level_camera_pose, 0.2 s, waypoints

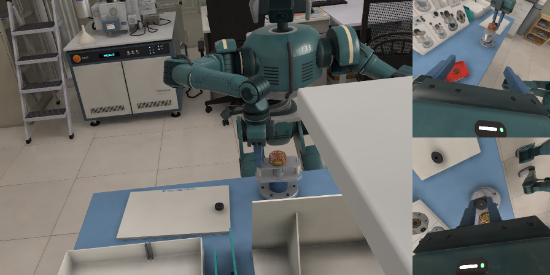R 83 605 949, 1 100 1, 16 -1 99, 26. L 466 514 1041, -81 46 -37, -39 4 92, 110. Camera 719, -5 48 87, 99 10 0
R521651487501600501516499599026 L616628510419546463461504592110

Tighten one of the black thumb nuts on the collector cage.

R521651487500600501486499599039
